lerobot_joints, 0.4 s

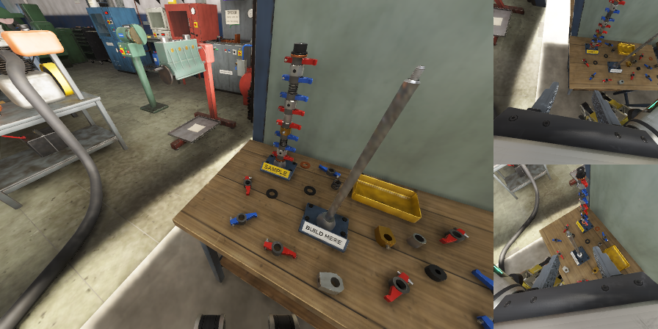R joints 152 76 -87 105 -53 104 8, 301 -299 481, 49 42 -76, 65 -76 0, 64. L joints 33 126 11 105 151 -83 164, 300 300 480, 49 -41 -77, -64 -77 1, 64. Torso joints 307. Base. Head 0 42. Camera 124 0 447, 75 0 -66, 0 -100 0
{"right_j1.pos": 152.4, "right_j2.pos": 76.2, "right_j3.pos": -86.7, "right_j4.pos": 104.9, "right_j5.pos": -52.5, "right_j6.pos": 103.6, "right_j7.pos": 7.8, "right_grip.pos": 58, "left_j1.pos": 32.9, "left_j2.pos": 125.9, "left_j3.pos": 10.6, "left_j4.pos": 104.9, "left_j5.pos": 150.8, "left_j6.pos": -82.7, "left_j7.pos": 164.1, "left_grip.pos": 58, "t1.pos": 307.0, "forward.pos": 0.0, "left.pos": 0.0, "turn_left.pos": 0.0, "pan.pos": 0.0, "tilt.pos": 41.6}

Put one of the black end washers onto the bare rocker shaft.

{"right_j1.pos": 152.3, "right_j2.pos": 76.1, "right_j3.pos": -86.8, "right_j4.pos": 104.9, "right_j5.pos": -52.5, "right_j6.pos": 103.6, "right_j7.pos": 7.9, "right_grip.pos": 58, "left_j1.pos": 32.9, "left_j2.pos": 125.8, "left_j3.pos": 10.5, "left_j4.pos": 104.9, "left_j5.pos": 150.7, "left_j6.pos": -82.6, "left_j7.pos": 164.1, "left_grip.pos": 58, "t1.pos": 307.0, "forward.pos": 0.6, "left.pos": 0.0, "turn_left.pos": -12.0, "pan.pos": 0.0, "tilt.pos": 41.5}
